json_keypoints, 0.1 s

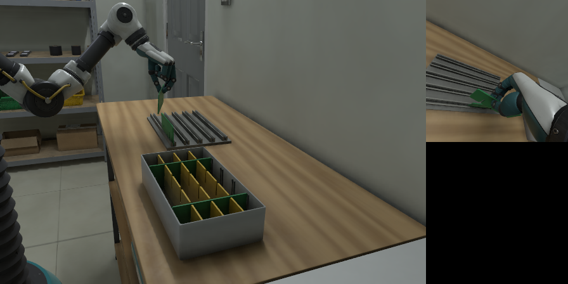R 555 -328 154, -1 -2 -100, 70 -71 0, 0, tips 15 40 124, 24 53 125, 7 54 125, -10 43 56, -22 42 51. Base. Camera -80 -1157 375, 68 65 -35, 70 -72 2
{"arm": {"points": [557.1, -326.5, 274.0, 548.4, -321.3, 154.0, 562.4, -335.6, 154.0], "thumb": [14.7, 39.9, 123.8], "index": [24.1, 52.8, 125.5], "middle": [6.6, 53.6, 124.9], "ring": [-10.1, 42.5, 55.8], "little": [-21.9, 41.6, 50.6]}, "base": [0.0, 0.0, 0.000]}

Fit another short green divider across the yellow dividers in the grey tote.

{"arm": {"points": [533.8, -375.9, 273.9, 524.1, -371.4, 154.0, 535.9, -387.9, 154.1], "thumb": [16.7, 50.7, 120.1], "index": [21.9, 47.6, 123.3], "middle": [6.0, 47.7, 122.1], "ring": [-10.6, 42.0, 56.2], "little": [-21.1, 40.8, 51.0]}}
